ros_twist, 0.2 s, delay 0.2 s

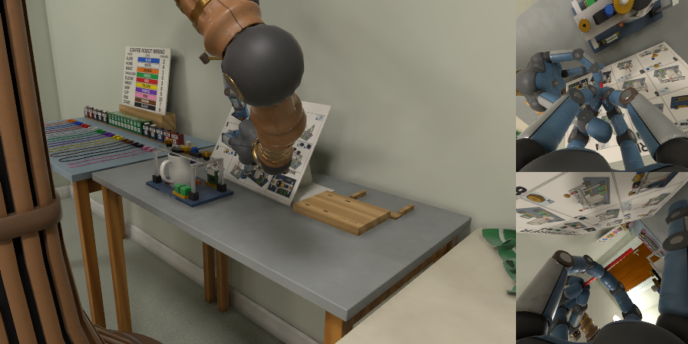R 520 -106 182, 45 89 0, -89 45 0, 0, tips 0 -9 162, 131 0 170, 0 10 162, -126 0 173. L 519 -106 247, -1 1 -100, -31 95 1, 1, tips 0 9 180, 10 -1 180, -1 -11 181, -11 0 179. Base. Camera -281 -1000 452, 66 68 -31, 72 -69 1

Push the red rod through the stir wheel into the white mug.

right_twist: {linear: {x: -0.015, y: -0.030, z: 0.001}, angular: {x: 0.00, y: 0.00, z: 0.00}}
right_gripper: {position: 0.012}
right_thumb: {thumb_x: 0.000, thumb_y: -0.027, thumb_z: 0.000}
right_index: {index_x: 0.015, index_y: 0.000, index_z: -0.014}
right_middle: {middle_x: 0.000, middle_y: 0.025, middle_z: -0.001}
right_ring: {ring_x: -0.020, ring_y: 0.000, ring_z: -0.016}
left_twist: {linear: {x: 0.000, y: 0.000, z: 0.000}, angular: {x: 0.00, y: 0.00, z: 0.00}}
left_gripper: {position: 0.000}
left_thumb: {thumb_x: 0.000, thumb_y: 0.000, thumb_z: 0.000}
left_index: {index_x: 0.000, index_y: 0.000, index_z: 0.000}
left_middle: {middle_x: 0.000, middle_y: 0.000, middle_z: 0.000}
left_ring: {ring_x: 0.000, ring_y: 0.000, ring_z: 0.000}
cmd_vel: {linear: {x: 0.000, y: 0.000}, angular: {z: 0.00}}
